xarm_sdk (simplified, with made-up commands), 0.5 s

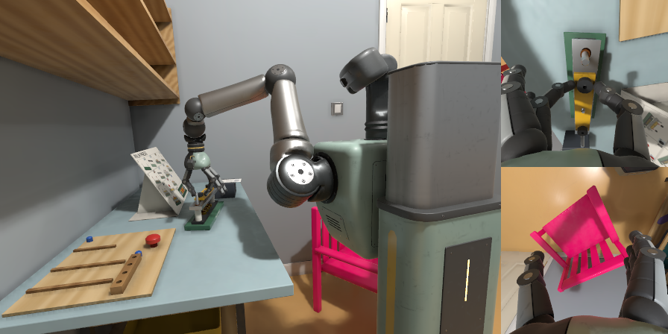R 485 -430 134, 0 0 -100, 0 100 0, 126, tips 0 -75 145, 23 74 147, 0 74 147, -23 74 147. L 417 443 119, 0 0 -100, 38 93 0, 28, tips 0 24 145, 23 -89 139, 0 -22 147, -23 -87 140. Base. Camera -491 492 338, 95 -26 -15, -27 -96 -6
right.set_servo_cartesian([485.2, -430.2, 133.7, 179.9, -0.1, 180.0])
right.set_gripper_position(850)
right.move_thumb(0.0, -75.3, 145.1)
right.move_index(23.0, 73.6, 146.7)
right.move_middle(0.0, 73.6, 146.7)
right.move_ring(-23.0, 73.6, 146.7)
left.set_servo_cartesian([417.0, 443.4, 119.2, 179.8, -0.1, 158.0])
left.set_gripper_position(186)
left.move_thumb(0.0, 23.6, 145.2)
left.move_index(23.0, -88.9, 139.0)
left.move_middle(0.0, -21.8, 146.8)
left.move_ring(-23.0, -87.3, 140.0)
base.move(0.0, 0.0, 0.0)

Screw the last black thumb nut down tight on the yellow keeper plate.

right.set_servo_cartesian([485.3, -430.0, 133.7, 179.9, -0.1, 180.0])
left.set_servo_cartesian([418.2, 443.8, 118.8, 180.1, 0.0, 211.4])
left.set_gripper_position(190)
left.move_thumb(0.0, 23.8, 145.1)
left.move_index(23.0, -102.2, 129.4)
left.move_middle(0.0, -21.7, 146.7)
left.move_ring(-23.0, -99.7, 131.5)
